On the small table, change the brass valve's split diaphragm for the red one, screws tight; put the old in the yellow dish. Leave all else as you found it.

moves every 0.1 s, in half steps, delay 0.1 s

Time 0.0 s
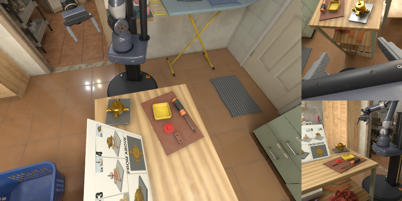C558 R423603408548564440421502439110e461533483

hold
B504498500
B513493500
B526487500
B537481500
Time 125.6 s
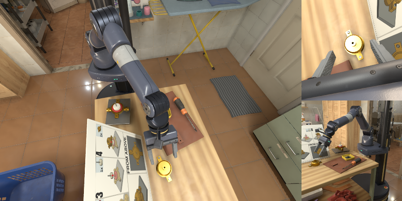C558 R514641271515581444404500474080e461567372

hold
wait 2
R498496504
hold
hold
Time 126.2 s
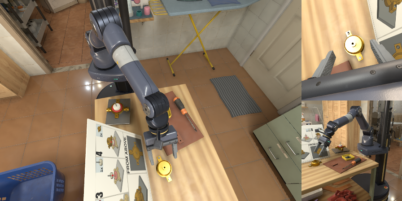C558 R514641271516581444404500473080e461567372

hold
R499510496
R502522489
R503534481
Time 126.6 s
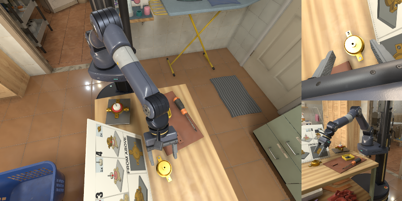C558 R514642271516581444404500473080e462567372

R504542478500500500493
R505540482
R504532488497500500494
R500528493
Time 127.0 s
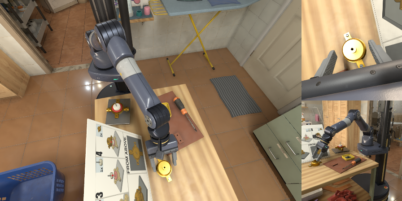C558 R516651266515581444404500474070e464575367

R499526496500500500500
R499524496
R500520497
R500510500
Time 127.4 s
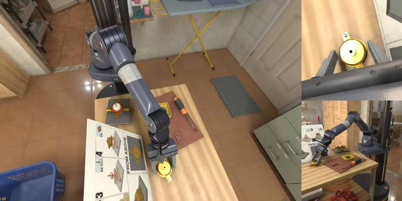C558 R516658264515581444404500474070e465579365

R498500501
hold
R498498501500500500493
hold
hold
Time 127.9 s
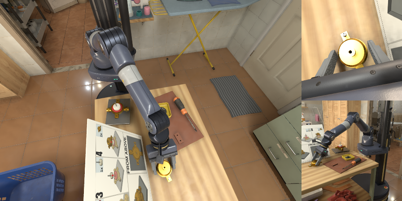C558 R516658264515581444404500474070e465580364

R498496504499500498493
hold
R498496501500500500493
hold
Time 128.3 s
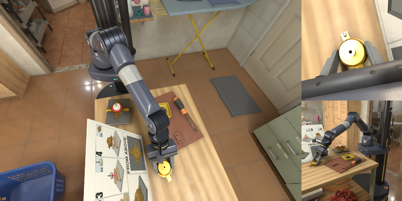C558 R516658264516581443404500474057e465580364

hold
hold
hold
R498482501
R498462501
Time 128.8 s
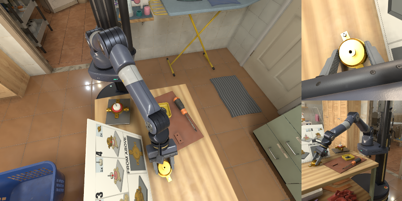C558 R516658264515581444404500474057e465580364

R500438503
R498424504
R498414504
R497416507
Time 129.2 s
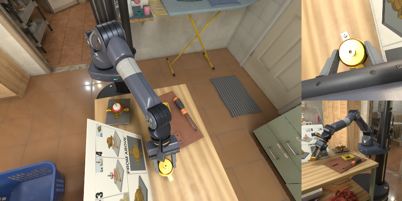C558 R516645264516581444404500474057e464576366

R493430532500504500500
R487452565500508500500
R482470593498510501500
R475486608500512500500
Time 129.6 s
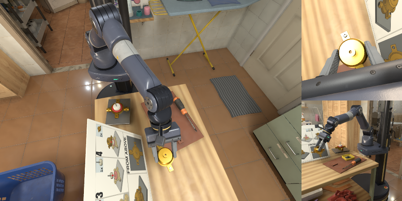C558 R515632274513581443403500477057e461565374

R475494615500514500500
R474494616501514502500
R465494610501514502500
R448494604500514500500
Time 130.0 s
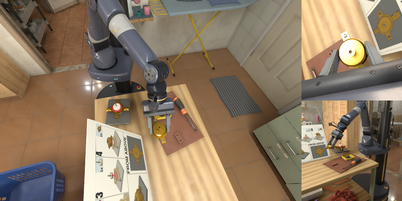C558 R509630298507581441401500487057e457549390

R432494594502514499500
R415494581503516500500
R402494566501516502500
R395496552500514500500
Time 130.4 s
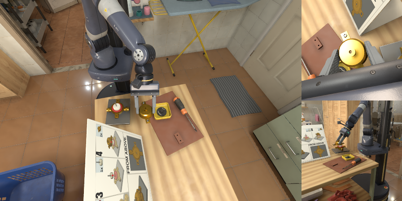C558 R494629318501581441400500498057e447539405

R389496543500514500500
R389494541501514502500
R397496538501512502500
R410502531500510500500
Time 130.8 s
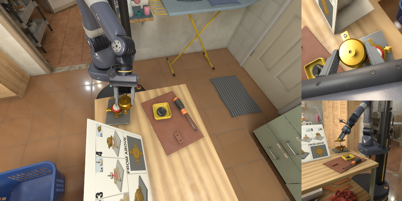C558 R473629326496581441400500507057e434533417

R439522521500508500500
R469540512
R488542504501502502500
R496532501
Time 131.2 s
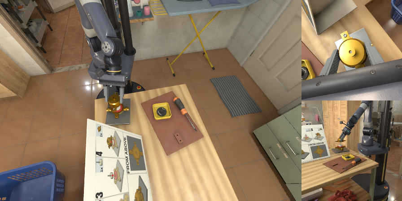C558 R459635331493581442401500512057e430532421

R498518501
hold
hold
hold
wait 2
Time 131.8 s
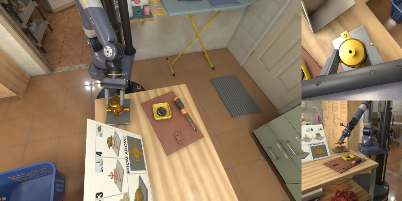C558 R459638331493581442401500512057e431533418

R499500498
hold
hold
hold
R498506501
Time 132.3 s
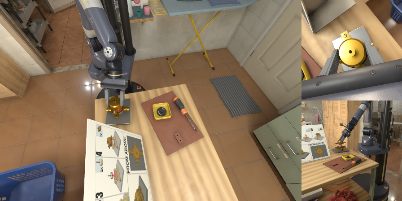C558 R459639331493581442401500512057e432533418

R498514501
R498518501500502500500
R498518501
R498518501
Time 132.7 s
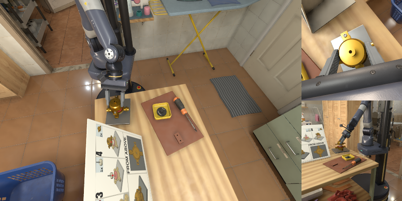C558 R459641331492581442401500513057e433533416

R498516501
R498510501
R500502500
hold
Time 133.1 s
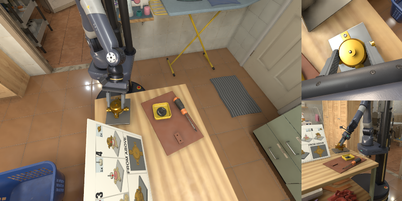C558 R459645331492581442401500513057e435534413

R500498503
R498498504
R495498503
hold
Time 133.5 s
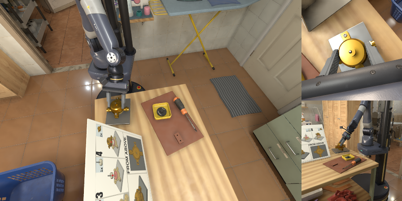C558 R460645331492581442401500513057e435534413

hold
R497500500
R498500497
hold
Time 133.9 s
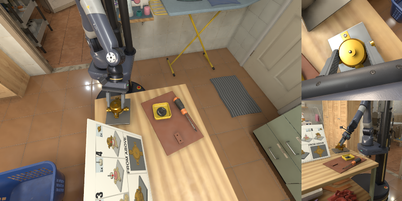C558 R459645331492581442401500513057e435534413

R500498500
R501498502
R501498502
R501498502
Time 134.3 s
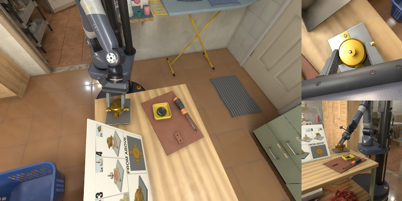C558 R459646331492581442401500513057e435534413

R500498503
R498500504
hold
R497498502
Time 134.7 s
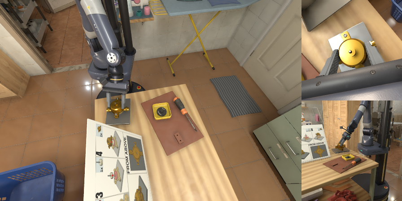C558 R459646331492581442401500513057e435534413

R496498501
R494498499
R496498498
R499498498
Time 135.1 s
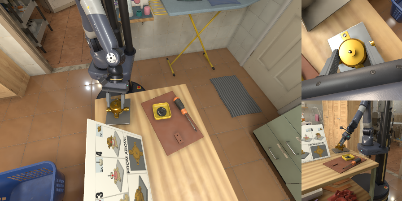C558 R459646331492581442401500513057e435534413

R502500499
hold
R501498502
R500498503
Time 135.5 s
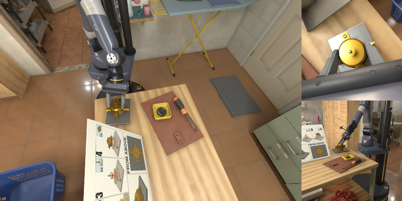C558 R459646331492581442401500513057e435534412

R498500504
R497504502
R498504501
R498502501
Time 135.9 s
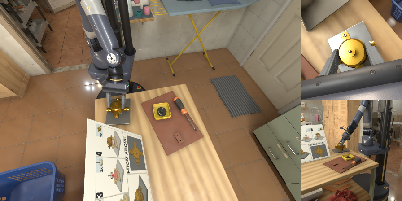C558 R459646331492581442401500513057e435535412

R498500501500500500523
hold
hold
R498500501
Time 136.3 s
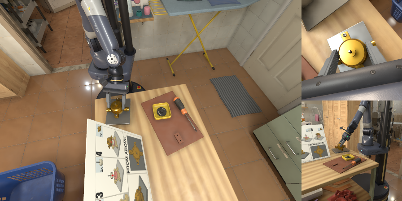C558 R459647331492581442401500513066e435535412

hold
hold
hold
hold
R498482501496500498500
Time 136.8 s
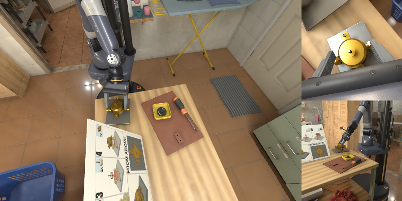C558 R459647331492581442401500513080e435535412

R501464504491498494500
R509442509487496492500
R520430515486492490470
R551446531489482495500
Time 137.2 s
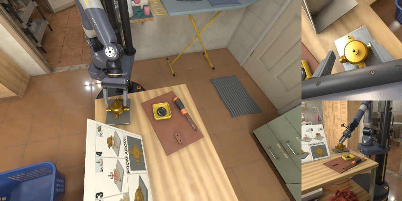C558 R461637332497577436401505511080e432533418

R584472544496472501500
R605488546501468504500
R609496541503470505500
R613502529502474503500
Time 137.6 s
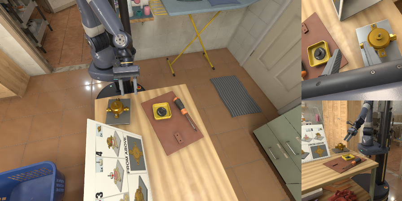C558 R480631341509575435401504491050e429532425

R615502515501476502500
R618502508501478502500
R618502505501478502500
R618502505501478502500
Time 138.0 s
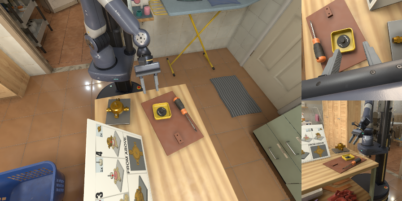C558 R506632345518576438404502474050e439534420

R613500504501480502500
R600500503500484500500
R584500502500486500500
R560500502500488500500
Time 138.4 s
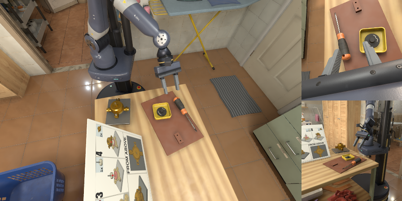C558 R529632345525577441408500461050e453538415

R538500502500492500500
R518500502
hold
hold
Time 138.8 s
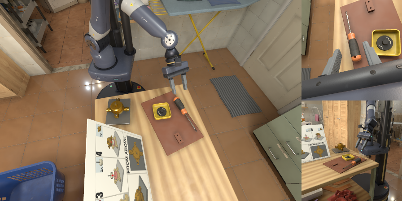C558 R537632346528577442410500457050e458541413

hold
R499514498
R502532499
R503552498
R503564498499500498495
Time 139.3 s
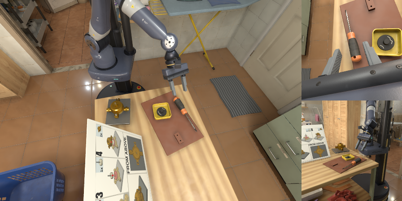C558 R537636345528577442410500457050e460542412

R502564496
R502552496500500500497
R500542497
R500536497
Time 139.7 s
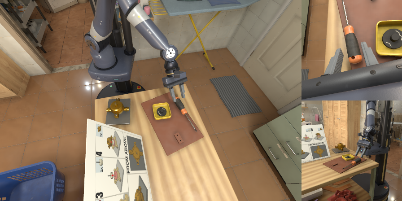C558 R538649344528577442410500457043e467547408

R500532497
R500526497
R499514498
hold
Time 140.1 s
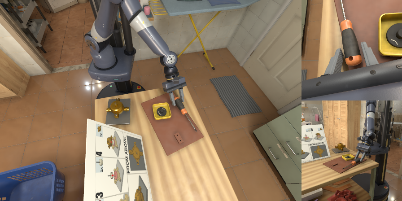C558 R539657344528577442410500457043e471550406

hold
R498498501500500500495
hold
R500498500500500500495
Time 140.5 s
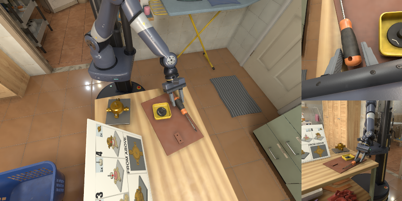C558 R539657344528577442410500457043e472551406

hold
R498498501500500500495
hold
R498498501500500500495
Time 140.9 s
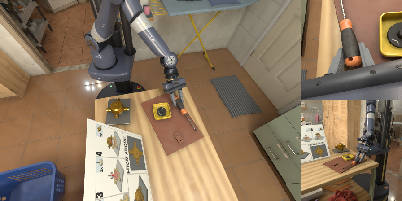C558 R539657343528577442410500457033e472551406

hold
hold
R496486501504500502500
R491468501511500505500
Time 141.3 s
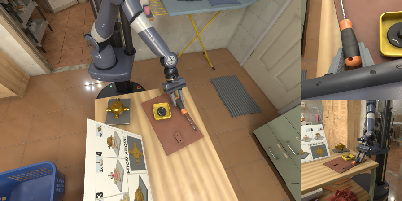C558 R539657344528577442410500457033e472551406

R485446503520502508500
R480430507528502512500
R470420513536506516500
R458412520544512518500
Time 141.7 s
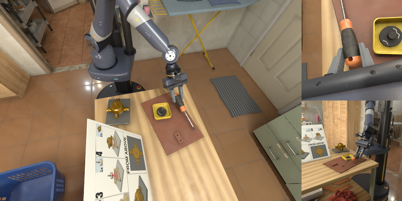C558 R536647344522586454409500458033e465546407

R447410522550516519500
R440414522550520519500
R432422525553528517500
R426430530556536514500
